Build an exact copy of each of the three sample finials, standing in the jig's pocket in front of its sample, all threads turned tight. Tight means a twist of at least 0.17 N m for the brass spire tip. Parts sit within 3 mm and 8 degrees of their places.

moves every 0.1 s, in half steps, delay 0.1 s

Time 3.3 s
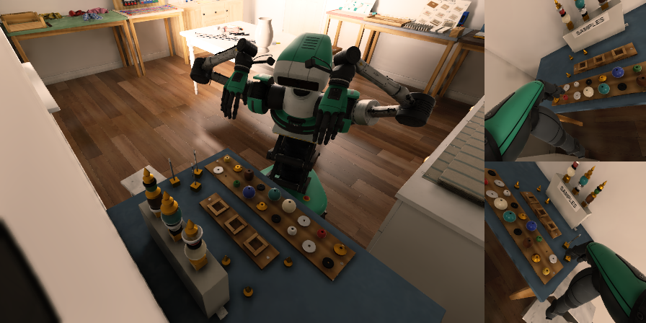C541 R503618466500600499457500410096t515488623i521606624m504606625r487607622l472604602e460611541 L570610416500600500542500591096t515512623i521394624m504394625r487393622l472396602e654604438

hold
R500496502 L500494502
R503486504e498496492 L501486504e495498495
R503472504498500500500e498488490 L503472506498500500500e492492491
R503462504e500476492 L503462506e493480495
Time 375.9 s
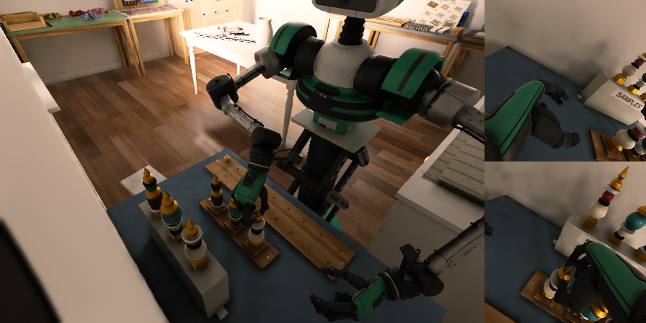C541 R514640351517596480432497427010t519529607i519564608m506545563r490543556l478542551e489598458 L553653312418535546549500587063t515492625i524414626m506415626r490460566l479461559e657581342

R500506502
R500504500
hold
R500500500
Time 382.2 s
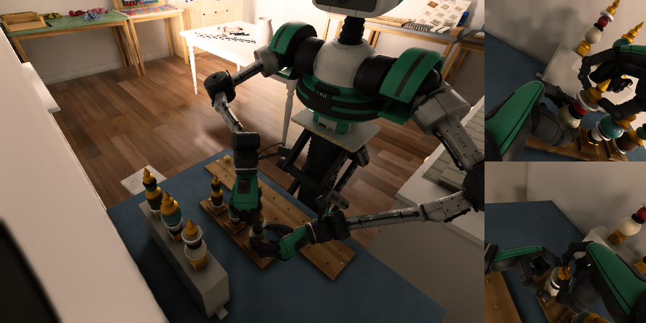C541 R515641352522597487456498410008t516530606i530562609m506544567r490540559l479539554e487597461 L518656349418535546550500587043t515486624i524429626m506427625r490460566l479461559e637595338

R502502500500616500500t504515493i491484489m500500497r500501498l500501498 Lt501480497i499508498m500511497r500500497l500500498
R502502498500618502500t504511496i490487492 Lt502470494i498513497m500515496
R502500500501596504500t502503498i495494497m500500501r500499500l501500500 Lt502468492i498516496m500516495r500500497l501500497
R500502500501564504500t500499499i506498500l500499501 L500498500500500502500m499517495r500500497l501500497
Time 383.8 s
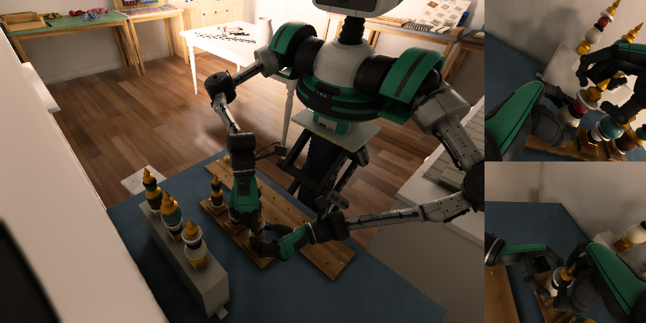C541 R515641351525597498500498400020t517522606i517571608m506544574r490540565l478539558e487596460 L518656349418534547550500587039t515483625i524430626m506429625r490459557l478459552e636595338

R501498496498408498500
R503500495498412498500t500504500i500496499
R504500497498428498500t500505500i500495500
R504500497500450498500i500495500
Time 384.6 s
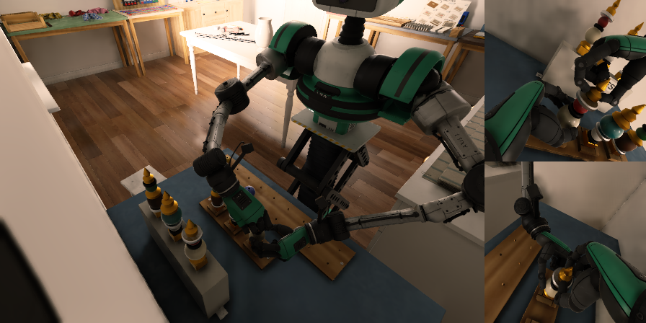C541 R515641351522597514564497423012t517526607i518564608m506544574r490540566l479539559e498594443 L518657349418534547550500587039t515483625i524430626m506429625r490458556l478458551e636595338

R500500500500522500500t500509496i501492495m500500497r500500497l500500498
R498500502500542500500t501516494i502488493
R499500504500564500500m500500497r500500497l501500497e452506568
R499500506500582500500t501511496i502489495m500500497r500500497l501501497
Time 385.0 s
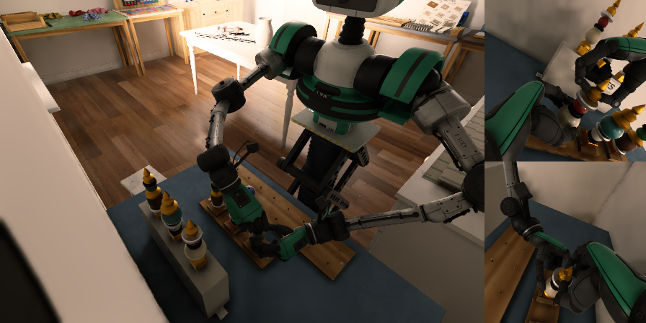C541 R515641351525597508541497409010t517528606i518563607m507544571r490540563l479539557e492596451 L518657349418534547550500587039t515483625i524430626m506429625r490458556l478458551e636595338

R501500506500590500500t501507497i502492497m500500497r500500497e462498565
R503502506500590498500t501509496i502490496m500500497r500500497l500500498
R503502504500588498500t501511495i502488494m500500497r500500497l500500498
R503504504502594500500t502512494i502486493m500500497l500500498
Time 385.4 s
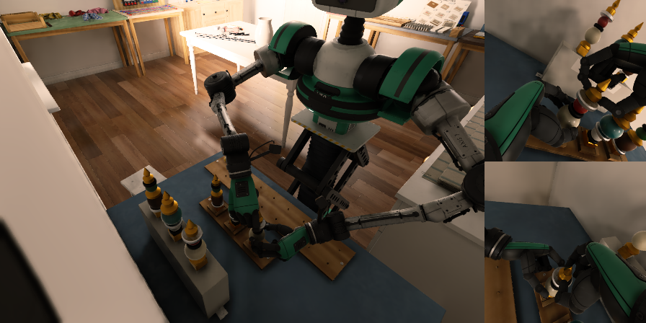C541 R515641351525596492481497402010t517529606i518564608m507544568r490540560l479540554e486596462 L518656349418534547550500587039t515483625i524430626m506429625r490458556l478458551e637595338

R503502504502602500500t502514493i503485492m500500497r500501497l500501498
R502502502502610502500t502515493i503484492m500500497l500501498
R502502502500618502500
R504502499500610502500t501509496i501490495m500500499e560522423
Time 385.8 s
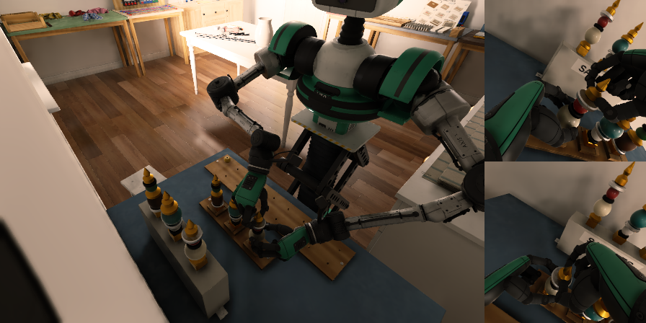C541 R515641351514596477420497440010t517529607i518564608m507544564r490541557l478541552e492601455 L518657349418534547550500587039t515483625i524430626m506429625r490458556l478458551e637595338

R502502500502584502500t500501500i501499500m500500501r500499501l500499501
R500500500502550502500t500499500i501501500m500500502
R498500500502524502500t500498500i500502500
R498498500502500502500t500497500i500502500
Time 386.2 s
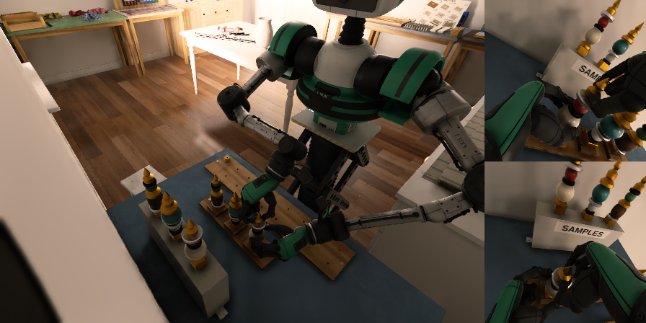C541 R515641351503596473403497477011t517528607i518565608m507544565r490540558l478540553e500603446 L518656349418534547550500587039t515483625i524430626m506429625r490458556l478458551e636595338

R498498500502478502500t500497500i500503500
R498498500502448500500t500493501i499506499m500500503r500500502l501500502
R498500500502414500500t500495500m500500506r500501505l501500503e445482564
R498500500500390498500t500498499m500500506
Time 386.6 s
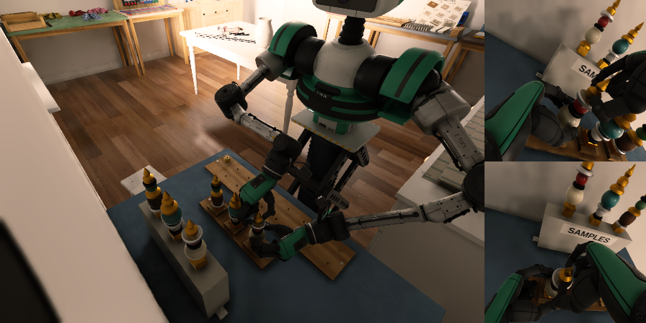C541 R515641351511597477415497447020t517521607i518570607m507544568r490540560l479540554e494601453 L518657349418534547550500587039t515483625i524430626m506429625r490458556l478458551e636595338

R498500498500384498500i499501500m500500505r500500503
R500498498498390498500r500500502l500500502e467470539
R499496496498400498500m500500502r500500502
R499496496498410498500
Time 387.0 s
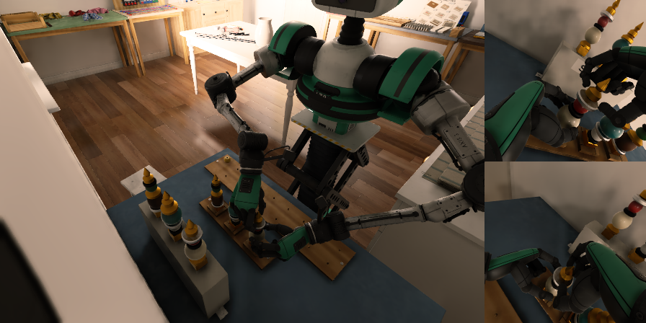C541 R515641351523597492475498403020t517522606i517571607m507544573r491540564l479540557e486596461 L518657349418534547550500587039t515483625i524430626m506429625r490458556l478458551e637595338

R499496494497412496500r500500502l500500502e507488474
R501498494498410498500
R499496494500410498500
R503498495500418498500l500500501e545494428
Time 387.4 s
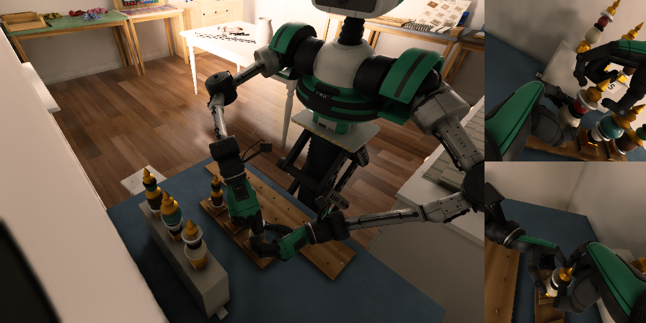C541 R515641351525597507535498407020t517522606i517571607m507544574r491540566l479540559e490595453 L518657349418534547550500587039t515483625i524430626m506429625r490458556l478458551e637595338

R504498497500434498500l500499501
R504498499498458500500
R502498500498480500500
hold
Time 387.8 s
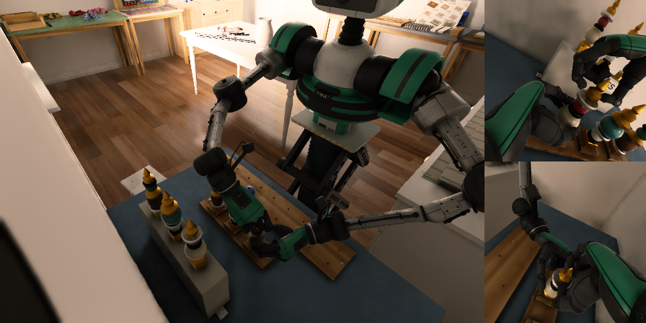C541 R516641351522597514564497423020t517522606i517571607m507544574r491540566l478539560e497593443 L518657349418534547550500587039t515483625i524430626m506429625r490458556l478458551e637595338

hold
hold
R500502500t500505500i500495500
R500504500
Ri501495500
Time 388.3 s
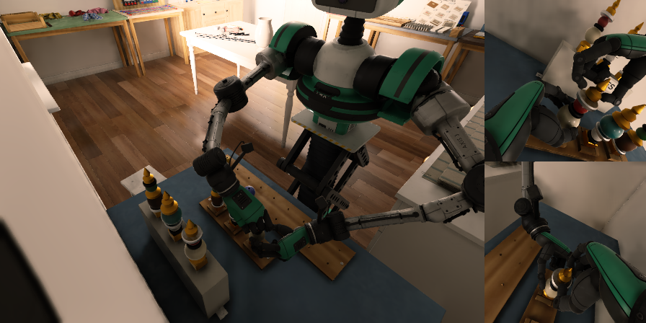C541 R515641351522597514564497423017t517524606i517569608m507544574r491540566l478539560e497593443 L518657349418534547550500587039t515483625i524430626m506429625r490458556l478458551e637595338

Ri501495500
R502500500500502500500t500497500i501495500
R502500502502504500500i500495500
R500500502502518500500t500501499i500499499
